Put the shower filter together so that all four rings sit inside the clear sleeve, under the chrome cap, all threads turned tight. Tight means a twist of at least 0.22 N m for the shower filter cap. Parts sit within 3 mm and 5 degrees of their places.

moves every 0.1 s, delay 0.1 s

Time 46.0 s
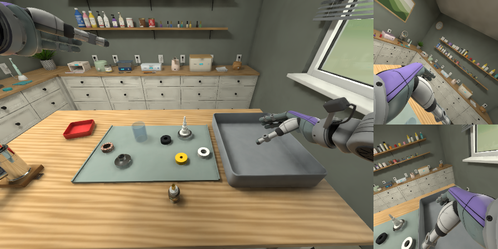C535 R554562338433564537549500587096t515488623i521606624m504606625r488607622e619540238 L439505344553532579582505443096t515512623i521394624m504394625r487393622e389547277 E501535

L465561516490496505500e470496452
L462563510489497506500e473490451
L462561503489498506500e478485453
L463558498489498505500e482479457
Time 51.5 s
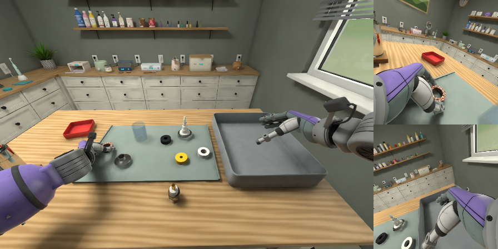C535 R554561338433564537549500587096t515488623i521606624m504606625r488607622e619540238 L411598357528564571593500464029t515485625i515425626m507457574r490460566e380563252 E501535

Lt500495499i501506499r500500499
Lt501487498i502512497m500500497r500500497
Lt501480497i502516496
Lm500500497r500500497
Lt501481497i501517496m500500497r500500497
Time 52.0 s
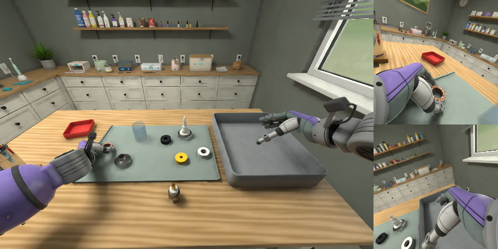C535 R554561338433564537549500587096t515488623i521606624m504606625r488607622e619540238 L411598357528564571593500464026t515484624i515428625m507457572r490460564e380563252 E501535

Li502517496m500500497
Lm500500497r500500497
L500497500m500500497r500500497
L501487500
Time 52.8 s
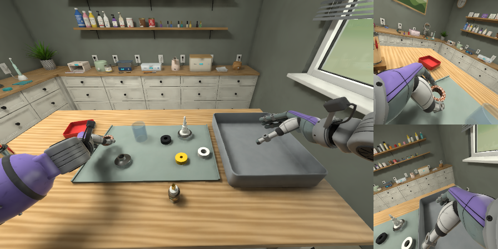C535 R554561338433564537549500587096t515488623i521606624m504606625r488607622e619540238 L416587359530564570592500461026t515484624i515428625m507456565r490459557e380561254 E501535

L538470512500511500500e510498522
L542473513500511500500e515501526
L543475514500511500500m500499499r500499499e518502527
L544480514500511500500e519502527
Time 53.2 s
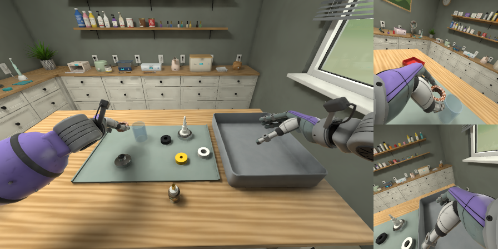C535 R554562338433564537549500587096t515488623i521606624m504606625r488607622e619541238 L434574364541565565584500446027t515484624i515428625m507456563r490458556e385561264 E501535

L545484514500511500500e521501527
L546488515500511500500e524502527
L547490516501511499500e526502526
L548496515501511499500e527502524
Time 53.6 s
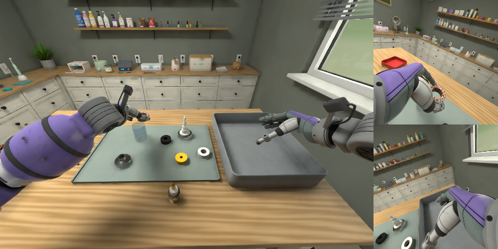C535 R554562338433564537549500587096t515488623i521606624m504606625r488607622e619541238 L454567370551565557574500433027t515484624i515428625m507455562r490457556e395562276 E501535

L546498514500510500500
L538499512500509500500
L528500509500507500500
L514500504t503481497
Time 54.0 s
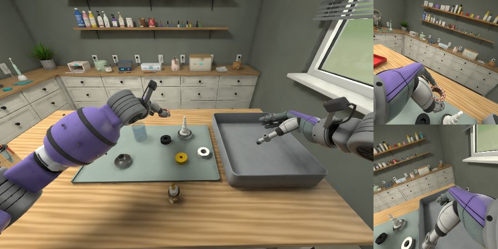C535 R554561338433564538549500587096t515488623i521606624m504606625r488607622e619541238 L473566376559565549564500423027t515484624i515428625m507455562r490457556e406562285 E501535

L504500501
L500500500
hold
hold
hold
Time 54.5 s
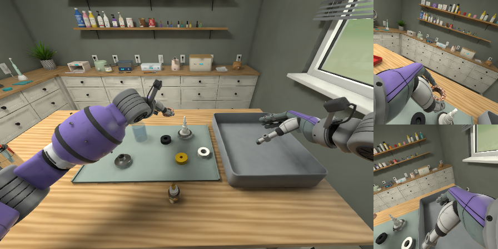C535 R554561338433564537549500587096t515488623i521606624m504606625r487607622e619540238 L475566376560564548563500422027t516483624i515428625m507455562r490457556e409563287 E501535

hold
L511500502
L522501504
L529501506e522499512
L529502506t500482496e522498511
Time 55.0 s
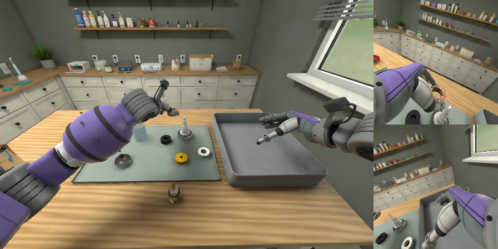C535 R554562338433564537549500587096t515488623i521606624m504606625r487607622e619541238 L482567378560565548563500422027t516483624i515428625m507455562r490457556e413563289 E501535

L526508505e521503508
L521518503e517508503
L512525502e509512498
L503529501e502513494
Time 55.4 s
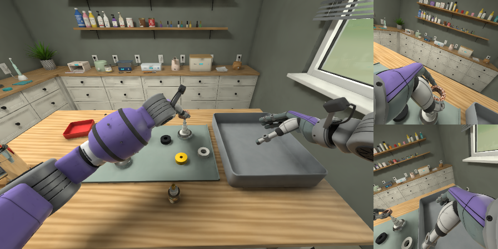C535 R554562338433564537549500587096t515488623i521606624m504606625r488607622e619541238 L492572380560564548563500422027t515483624i515428625m507455562r490457556e422564293 E501535

L500531500e500514492
L500529500e500512492
L500523499
L500516500
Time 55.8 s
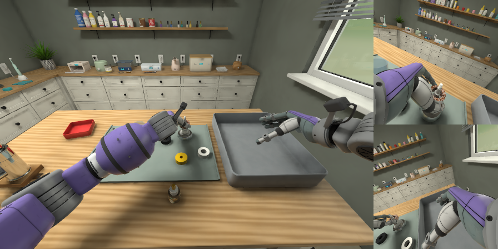C535 R554561338433564538549500587096t515488623i521606624m504606625r487607622e619540238 L492585380560565548563500422027t515483624i515428625m507455562r490457556e423570290 E501535

L500512500
L500510500
L500510500
L500510500
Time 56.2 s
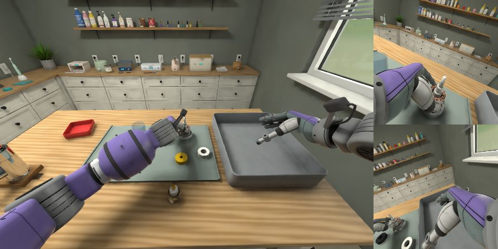C535 R554562338433564537549500587096t515488623i521606624m504606625r487607622e619540238 L492591380560564548563500422027t515483624i515428625m507455562r490457556e423573288 E501535

L500506500
hold
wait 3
L499500499t501491499i501509499
Lt500501500i500501500
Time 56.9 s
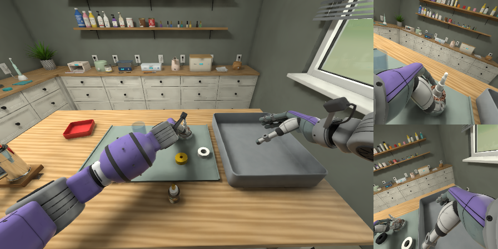C535 R554562338433564537549500587096t515488623i521606624m504606625r488607622e619541238 L492593380560564548563500422027t515483624i515428625m507455562r490457556e424574287 E501535

L498500499i500499500
L497499498t500502500i500499500
L491493493t500501500i500498500
L484486486500501500500t500502500i500498500
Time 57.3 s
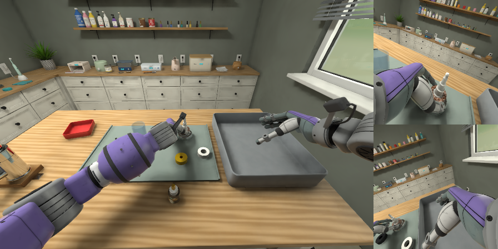C536 R554562338433564537549500587096t515488623i521606624m504606625r487607622e619540238 L491592378560565548563500422030t516485624i515426626m507455562r490457556e423574287 E501535

L482484477500504500500t500507500i500490500m500501504r500501504e469494489
L484486471500508500500t500509500i500488500m500502507r500503506e465492486
L490491470500513499500t500506500m500501508r500503507e466492483
L498496472500517499500m500501507r500501506e470491484
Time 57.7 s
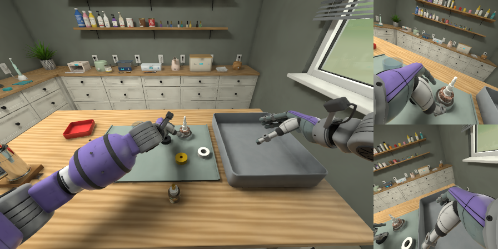C535 R554561338433564537549500587096t515488623i521606624m504606625r488607622e619540238 L484586368563564543556500417041t515492624i515415626m507456567r490459560e411572282 E501535

L505499474500519500500m500500505r500500504
L512501476500519500500r500500503
L519501482500518499500
L524501486500519500500m500500501r500500501
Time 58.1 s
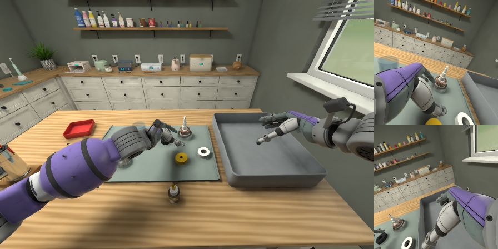C535 R554562338433564537549500587096t515488623i521606624m504606625r488607622e619541238 L487586357572564527535500406044t516494624i515413626m507457573r490460565e401569277 E501535

L527501491500519500500
L527501494500518500500
L522501496499514500500
L517501498499510499500e506491511
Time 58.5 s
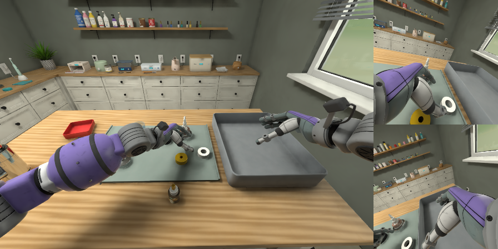C535 R554562338433564537549500587096t515488623i521606624m504606625r488607622e619541238 L498586352577564506508500400044t516494624i515413626m507457574r490460566e402566280 E501535

L509500500500505499500
hold
hold
hold
hold
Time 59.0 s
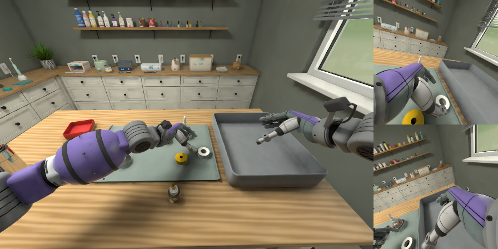C535 R554561338433564537549500587096t515488623i521606624m504606625r487607622e619540238 L503586351577563499498500400044t516494624i515413626m507457574r490460566e404563283 E501535

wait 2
L506509499t500494500i500504500
L512517499
L514520500i500504500
L514520500t500496500i500504500
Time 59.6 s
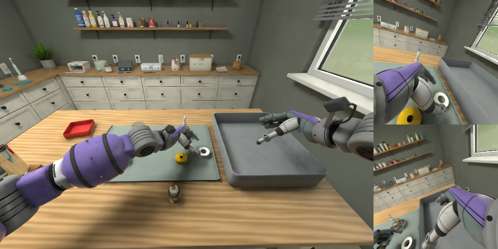C535 R554561338433564537549500587096t515488623i521606624m504606625r488607622e619540238 L506591351577563499498500400037t516489624i515416626m507457574r490460566e406565283 E501535

L514519500t500497500i500505500
L511516500t500497500
L506509499t500497500i500505500
Lt500496500i500505500
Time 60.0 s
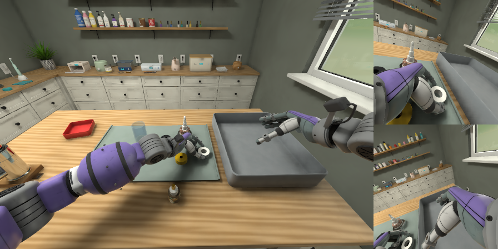C535 R554561338433564537549500587096t515488623i521606624m504606625r487607622e619540238 L511598351577564499498500400032t516486624i515421626m507457574r490460566e411571283 E501535

Li500505500
Lt500496500i500505500
Li500504499
Lt500490499i501510498m500500497r500500498
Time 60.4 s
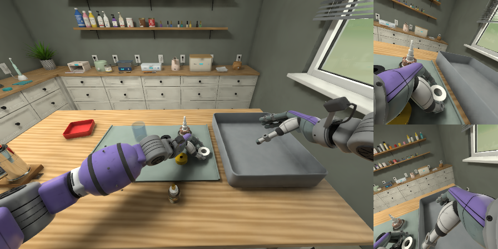C535 R554561338433564537549500587096t515488623i521606624m504606625r488607622e619540238 L511598351577563499498500400028t515484624i515425626m507457574r490460566e412571283 E501535

Lt501483497i502516496r500500497
Lt501482497i502516497m500500497
Lt501481497i502517497m500500497r500500497
Lm500500497r500500497
L500498501m500500497
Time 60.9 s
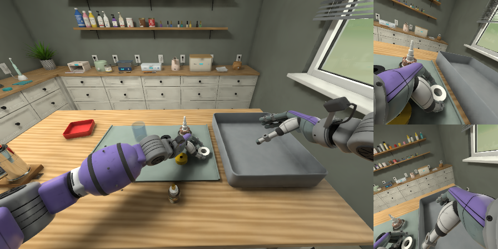C535 R554561338433564537549500587096t515488623i521606624m504606625r488607622e619540238 L511598351577563499498500400026t515482624i516426625m507457571r490460563e412571283 E501535

L500488501m500500497r500500497
L497477501
L489468504500498501500t501483496m500500497r500499497e490482505
L481464508500496501500e486479504
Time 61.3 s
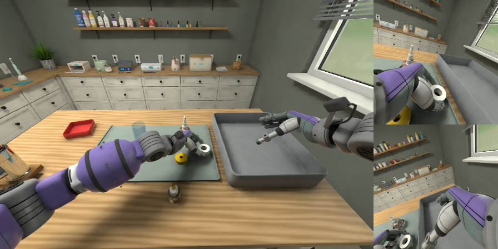C535 R554561338433564537549500587096t515488623i521606624m504606625r488607622e619540238 L511593351577563499499500400025t515482625i516426625m507457567r490460559e411569284 E501535

L473464512500493500500e484480501
L469467515500492500500m500499498r500499498
L468470519500492500500
L470474525500491500500
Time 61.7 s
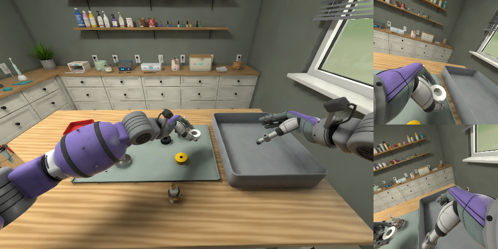C535 R554561338433564537549500587096t515488623i521606624m504606625r488607622e619540238 L500578356577564506508500400025t515482624i516426625m507456564r490459557e404561285 E501535

L473478532500491500500t501483497m500499499r500499499
L478483537500491500500
L483489542500491500500
L488494543500492500500e518491515
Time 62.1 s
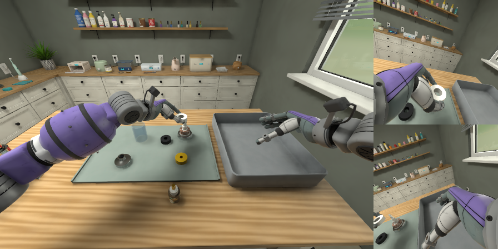C535 R554561338433564537549500587096t515488623i521606624m504606625r488607622e619540238 L488568370575564516521500402026t515482624i516426625m507455563r490457555e404555287 E501535

L493498535500493500500e517492513
L496499525501494500500e514495510
L498501513
L499501504
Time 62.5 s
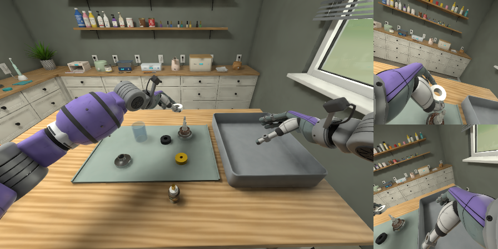C536 R554562338433564537549500587096t515488623i521606624m504606625r488607622e619541238 L484566386573564524531500405026t515482624i516426625m507455563r490457555e411552293 E501535

hold
hold
hold
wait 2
L508500493
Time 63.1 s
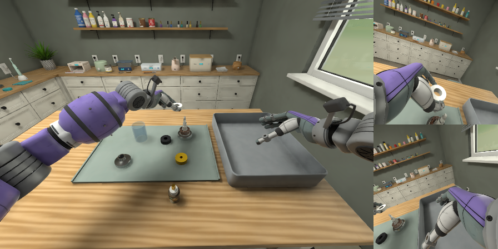C535 R554562338433564537549500587096t515488623i521606624m504606625r488607622e619541238 L484567387573564525532500405026t515482624i516426625m507455563r490457555e411552293 E501535

L516502487
L519506484
L517511484
L511519490
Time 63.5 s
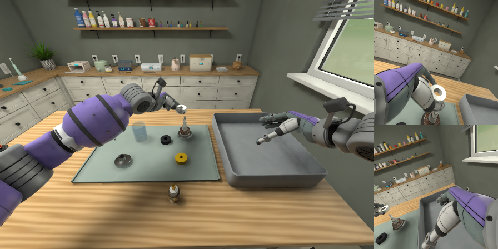C535 R554562338433564537549500587096t515488623i521606624m504606625r488607622e619541238 L489568382573564525532500405026t515482624i516426625m507455563r490457555e412554292 E501535

L505526496
L501529499
L500526499
L500519500e500506498
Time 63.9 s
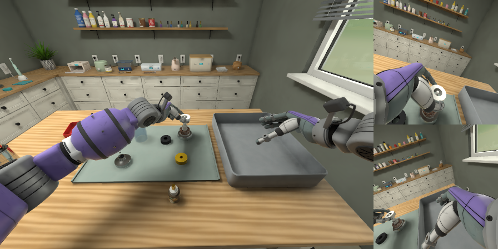C535 R554562338433564537549500587096t515488623i521606624m504606625r487607622e619541238 L492578379573564525532500405026t515482624i516426625m507455563r490457555e413560290 E501535

L500514500
L500509500
L500510500
L500510500
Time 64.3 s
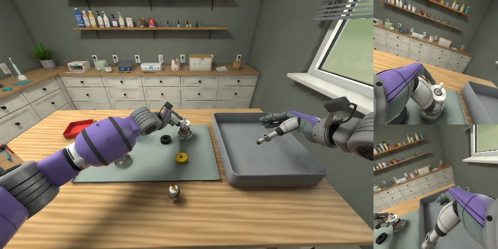C535 R554561338433564537549500587096t515488623i521606624m504606625r488607622e619540238 L492584379573564525532500405026t515482624i516426625m507455563r490457555e413563289 E501535

L500509500
L500505500
hold
hold
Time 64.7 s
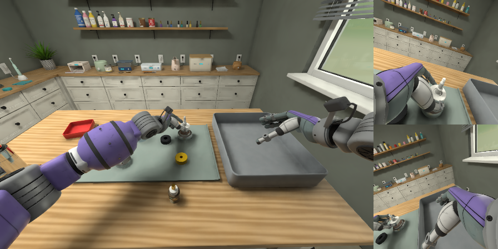C535 R554561338433564537549500587096t515488623i521606624m504606625r487607622e619540238 L492588379573564525532500405026t516482624i516426625m507455563r490457555e414564289 E501535

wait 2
Lt501491499i501509499
L499501500t499500500i500501500
L498501500t500501500i500499500
L496499499t500501500i500498500
L489493496t500502500i500498500
L481487492500499500500t500503500i500497500
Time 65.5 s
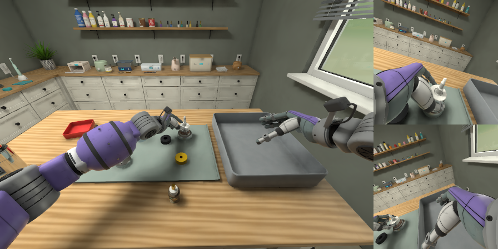C535 R554561338433564537549500587096t515488623i521606624m504606625r488607622e619540238 L491588379573564525532500405029t516484624i516424626m507455563r490457555e413564288 E501535

L474486488500496500500t500508500i500492500m500501504r500501504
L473489485499492500500t500509500i500490500m500502507r500503506
L479496485499488500500t499507500m500502508r500502508e486502487
L485500487500484500500m500501507e493507490
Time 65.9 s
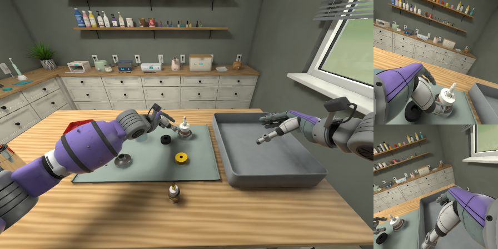C535 R554561338433564537549500587096t515488623i521606624m504606625r488607622e619540238 L483583375572564528536500407036t516489624i516419626m507455565r490458557e404563283 E501535

L487503487500482500500r500500505
L488504487500482500500m500499503
L489504487500481500500
L490505487500482500500
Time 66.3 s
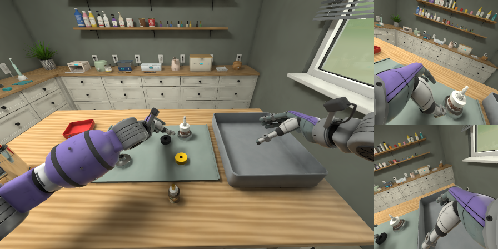C535 R554561338433564537549500587096t515488623i521606624m504606625r488607622e619540238 L474583369561564547561500420044t515494624i516413626m507457573r490460565e402567279 E501535

L490505488500482500500
L490505488500482500500
L492504490500485500500e508507500
L494504493500489500500e506504501
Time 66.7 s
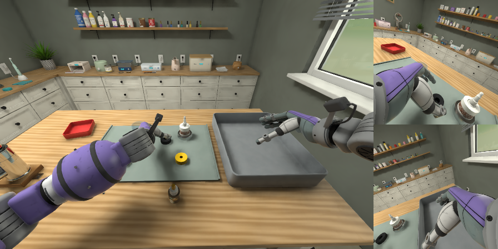C535 R554561338433564537549500587096t515488623i521606624m504606625r488607622e619540238 L469585364547563562580500440044t515494624i516413626m507456574r490460566e406573278 E501535

L497502497500494500500
hold
L500500500
hold
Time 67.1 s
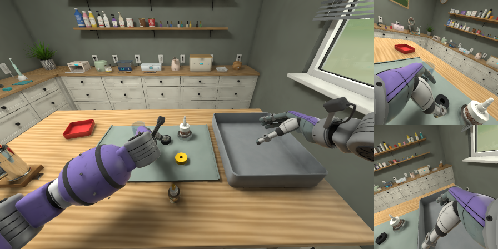C535 R554561338433564537549500587096t515488623i521606624m504606625r487607622e619541238 L467586362540563566586500448044t515494624i516413626m507456574r490460566e408574278 E501535

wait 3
L503508505t500496500i499504500
L506516510
L508520512t500496500
L508520511t500496500i500504500
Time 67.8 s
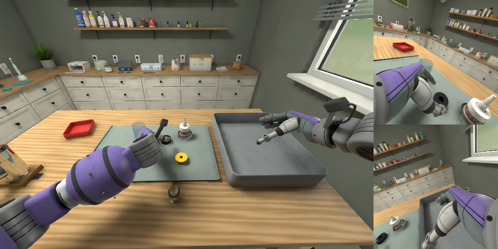C535 R554562338433564537549500587096t515488623i521606624m504606625r488607622e619541238 L468591365540563566586500448039t515491624i515417626m507456574r490460566e410576279 E501535

L507518510t500496500i500504500e510503503
L505515509t500496500i500504500
L503509506t500497500i500505500
Lt500497500i500505500
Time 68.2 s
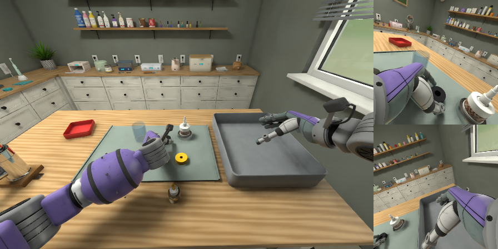C535 R554562338433564537549500587096t515488623i521606624m504606625r488607622e619541238 L471599369540563566585500448033t515487624i515421626m507456574r490460566e414578280 E501535

Lt500496500i500506500
Lt500496500i500506500
Lt501500500i500502500
Lt501494499i501507498
Lt501487498i502514497m500500497r500500497
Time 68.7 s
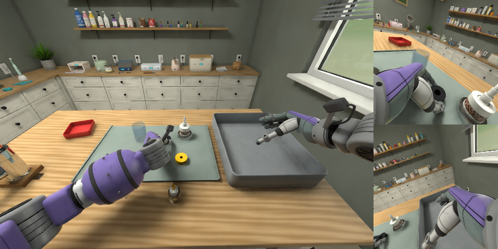C535 R554562338433564537549500587096t515488623i521606624m504606625r488607622e619541238 L471599370540563566586500448028t515484625i515426626m507456574r490460566e414578280 E501535

Lt501481497i502518496
Lm500500497r500500497
Lt501481497i502517496m500500497r500500497
L500498500m500500497
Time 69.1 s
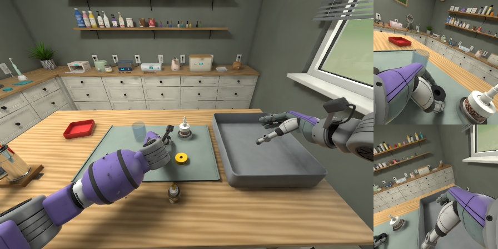C535 R554562338433564537549500587096t515488623i521606624m504606625r488607622e619541238 L471599370540563566585500448026t515483624i515428625m507456571r490460563e414578280 E501535

L501490501m500500497r500500497
L501480502t501485497i502515497m500500497r500499497
L504470505500503500500t501488498i501512498m500500497
L507464510500507500500m500500497r500499497e498482513
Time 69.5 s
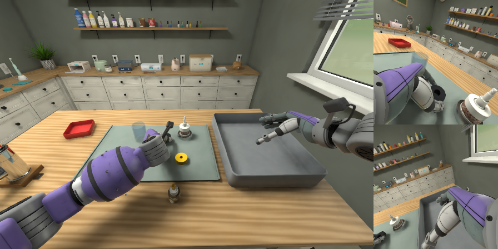C535 R554562338433564537549500587096t515488623i521606624m504606625r487607622e619541238 L471594370540563566586500448026t515483624i515428625m507456567r490460560e415577281 E501535

L511464516500511500500t501492499i501508499m500500497e497478515
L513466520500514500500m500499498r500499498
L513467521500515500500i501510498
L513468520500515500500t500489499i501512498m500499499r500499499
